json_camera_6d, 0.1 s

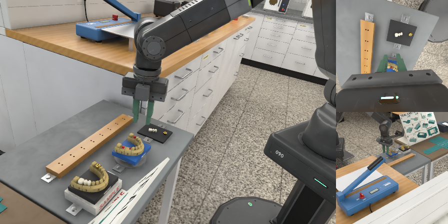R -71 18 663, -14 86 49, 98 18 -4, 24. Camera 429, 14 -86 -49
{"arm": {"position": [-0.071, 0.018, 0.663], "rotation": [0.124, -0.474, 0.871, 0.983, 0.181, -0.041], "gripper": 0.024}}

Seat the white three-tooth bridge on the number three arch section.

{"arm": {"position": [-0.064, 0.016, 0.675], "rotation": [0.434, -0.392, 0.811, 0.890, 0.327, -0.318], "gripper": 0.024}}
